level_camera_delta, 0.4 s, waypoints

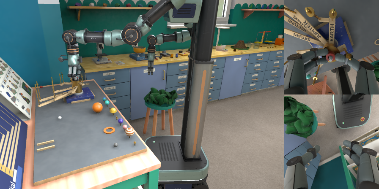R 70 431 1473, 0 100 3, -10 3 -99, 60, tips 0 -39 146, 12 38 146, -12 38 146. L -362 362 1053, 0 100 0, 7 0 100, 15, tips 0 16 129, 12 -16 130, -12 -16 130. Base. Camera 477, 0 39 92, 100 -1 0

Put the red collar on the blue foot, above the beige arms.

R500500500500500500501t500500500i500501500m500501500 L500500500500500500506t500502500i500497500m500496500 B500500500
